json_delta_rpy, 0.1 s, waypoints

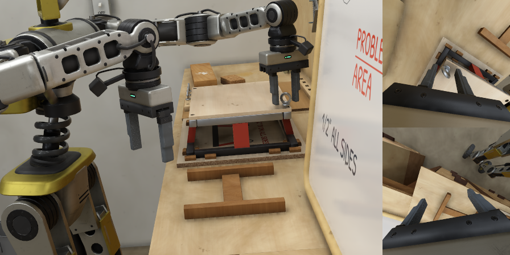R 360 -301 163, 0 0 -100, -77 64 0, 99. L 575 131 141, 0 0 -100, -86 -50 0, 43. Base. Camera 694 -1250 492, -25 93 -28, 97 23 -10

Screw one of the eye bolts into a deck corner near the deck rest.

{"right": {"position": {"x": -0.3, "y": 0.0, "z": 0.0}, "rotation": {"roll": 0.0, "pitch": 0.0, "yaw": 0.5}}, "left": {"position": {"x": 0.0, "y": -0.3, "z": -0.7}, "rotation": {"roll": 0.0, "pitch": 0.1, "yaw": -0.9}}}
